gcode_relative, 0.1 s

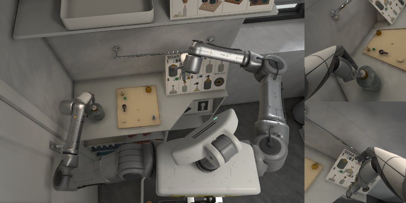R 605 8 361, 0 0 -100, 100 0 0, 104, tips 9 -10 133, 25 112 135, 7 113 135, -11 113 131. L 474 535 171, 3 -2 -100, -94 34 -4, 3, tips 16 -36 134, 17 -62 136, 7 -49 68, -11 -47 60. Camera -58 169 1388, 41 0 -91, 0 -100 0

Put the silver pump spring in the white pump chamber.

T2 G91 G1 X0.4 Y-0.6 Z-4.4 A0.0 B0.0 C0.0 S0.0
